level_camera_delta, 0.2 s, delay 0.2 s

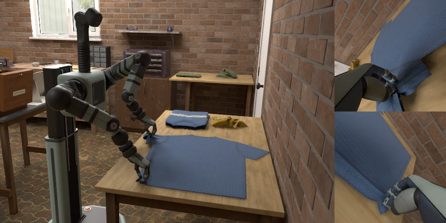R -96 616 1187, -3 100 1, 98 3 -21, 0, tips 13 35 103, 15 48 105, 3 47 104, -10 43 102. L -86 591 1665, 2 100 0, -100 2 -7, 0, tips 12 -41 101, 23 -42 104, 2 -47 105, -10 -41 103. Base. Camera 1438, 1 26 97, 100 -2 0

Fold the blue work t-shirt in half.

R506488498500500504500t504526486i502482492m501491496r500500500 L516467496500507503500t505480487i493512494m501510495r500500500 B500500500
